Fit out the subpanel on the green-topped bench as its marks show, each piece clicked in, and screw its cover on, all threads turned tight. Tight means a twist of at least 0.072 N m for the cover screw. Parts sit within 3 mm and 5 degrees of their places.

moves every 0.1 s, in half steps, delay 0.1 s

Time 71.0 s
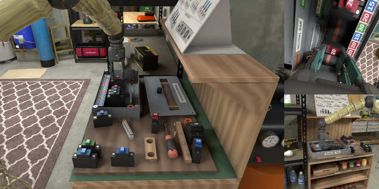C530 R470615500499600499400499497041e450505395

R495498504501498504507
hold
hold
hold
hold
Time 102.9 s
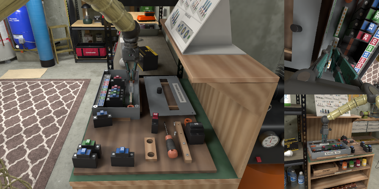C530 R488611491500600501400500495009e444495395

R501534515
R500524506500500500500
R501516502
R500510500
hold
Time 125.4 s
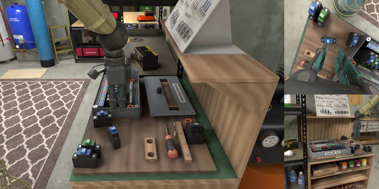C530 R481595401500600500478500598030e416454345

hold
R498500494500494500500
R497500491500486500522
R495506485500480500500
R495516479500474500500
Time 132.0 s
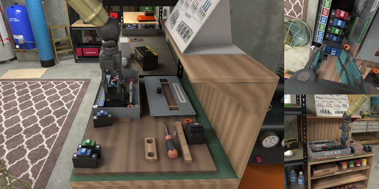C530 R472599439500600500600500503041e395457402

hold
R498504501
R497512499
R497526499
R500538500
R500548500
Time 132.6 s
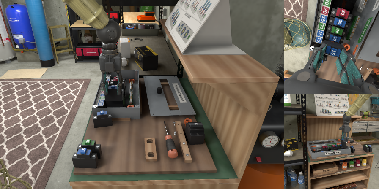C530 R472602439500600500600500503041e397458403

R500552500
R498544501
R498532501
R498520501
R500512500
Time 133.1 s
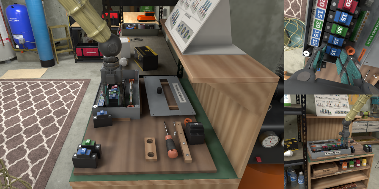C530 R472615439500600500600500503041e403464407

R499506498
hold
hold
R500510500
R500516500
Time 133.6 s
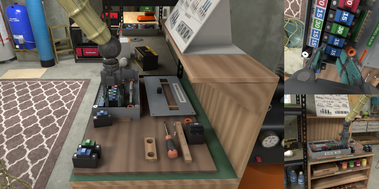C530 R472616439500600501600500503041e404464406

R500524500
R500532500
R500536500
hold
R500526500
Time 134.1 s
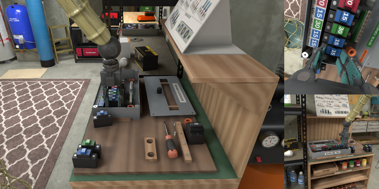C530 R472616439500600502600500503041e405464406

R500516500
R500506500
R499500498e499500503
R499496498e499500503
hold
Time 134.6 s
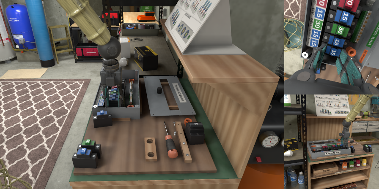C530 R472616439500600502600500503041e405464405

hold
R500496500498500501510
R500496500498500501507
hold
R500500500
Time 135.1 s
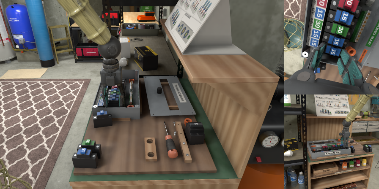C530 R472615439500600501600500503048e405464405

hold
hold
hold
R498488501
R497478499
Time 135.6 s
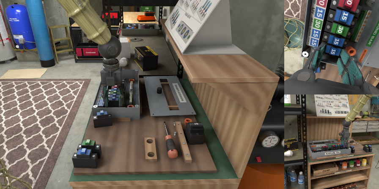C530 R472615439500600501600500503048e405464406

R497472484
R494472464
R487478439500502500500
R481486416498504501504
R480492403
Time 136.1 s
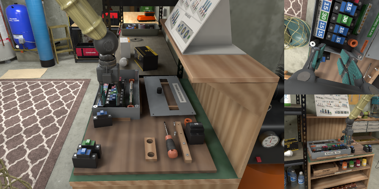C530 R470609429500600501600500502048e401458400

R480494401500502500500
R479496399500504500500
R477496400498504501500e498476439
R476498398498504501500
R479500399
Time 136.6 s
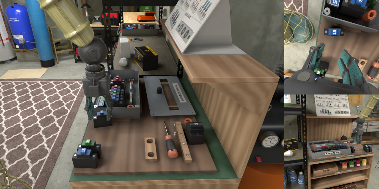C530 R464608402500600501600500499052e400451384

R479502399498502501500
R479502399498504501500
R478504402
R480506407498502501500
R485508427
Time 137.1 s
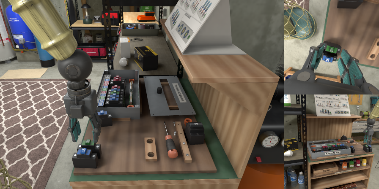C530 R458609374500600501600500496052e400446366

R488510449498502501500
R494510472
R498508488
hold
R500502500
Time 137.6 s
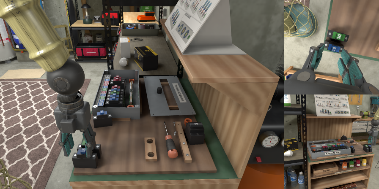C530 R456611364500600500600500495052e402446359

hold
hold
hold
R503504501499500498500
R504512501
R504522501
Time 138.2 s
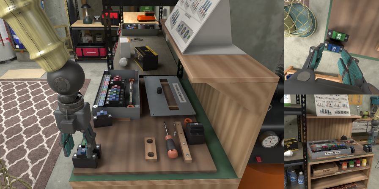C530 R457612364500600500600500495052e403447360

R504528499
R502528499e529514492
R498522501e523512492
R498514501e514508497
R498508501e508504499
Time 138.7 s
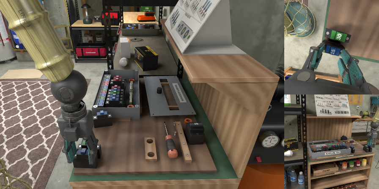C530 R458618364500600500600500495052e409450359

Re504502501
hold
hold
R500500500500498500478
hold
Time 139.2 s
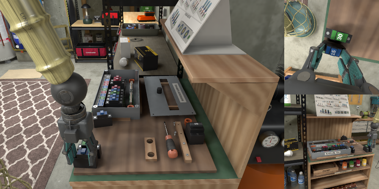C530 R457619364501600500600499495052e411451359

hold
hold
hold
hold
R499488503
R499470503
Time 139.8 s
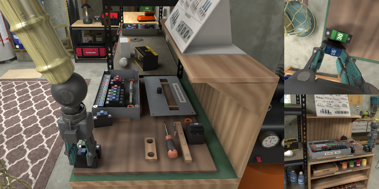C530 R457619364500600500600500496041e411451359

R498442501
R499420503
R501414515500492500500
R502422529500482500500
R504438554500466500500
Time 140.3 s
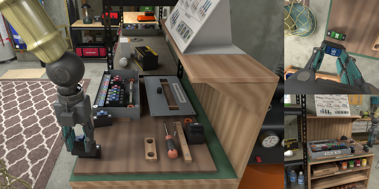C530 R457604365501600500600499498041e396443358

R508454576500452500500e474490492
R511474590500444500500e500500494
R510490594501440502500
R509498597501438502500
R509500597502438499500
